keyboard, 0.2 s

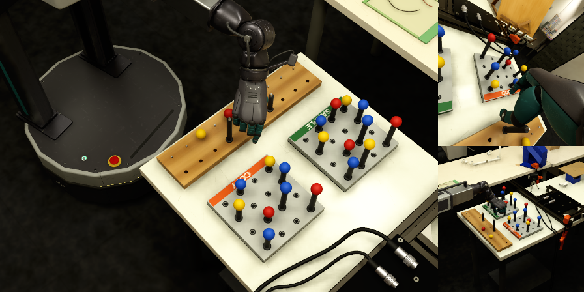R 76 1120 744, 0 100 -1, -10 -1 -99, 20, tips 15 20 122, 15 76 123, 7 34 82, -9 31 77, -18 32 67. Base. Camera 1239, -1 85 53, 100 1 0

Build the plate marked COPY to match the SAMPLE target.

> a22 r12 w35 q2 middle 0 0 1 little 0 1 2
